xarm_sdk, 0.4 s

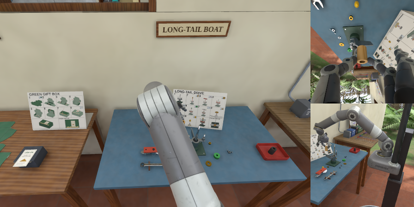R 693 -40 238, 1 -56 -83, 100 -7 7, 26, tips 0 -25 175, 30 98 175, 0 23 178, -30 96 176. Base. Camera 26 154 927, 78 -2 -63, -3 -100 0
arm.set_servo_cartesian([693.0, -40.2, 238.0, 175.4, 33.9, 83.3])
arm.set_gripper_position(143)
arm.move_thumb(0.0, -25.5, 175.3)
arm.move_index(30.3, 98.3, 175.4)
arm.move_middle(0.0, 23.4, 177.8)
arm.move_ring(-30.3, 95.5, 175.9)
base.move(0.0, 0.0, 0.0)

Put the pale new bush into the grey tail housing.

arm.set_servo_cartesian([662.1, -106.7, 302.9, 176.3, 34.4, 80.0])
arm.set_gripper_position(60)
arm.move_thumb(0.0, -12.5, 171.4)
arm.move_index(30.3, 99.1, 174.9)
arm.move_middle(0.0, 4.0, 169.8)
arm.move_ring(-30.3, 95.2, 176.1)
base.move(0.1, 0.0, 0.0)
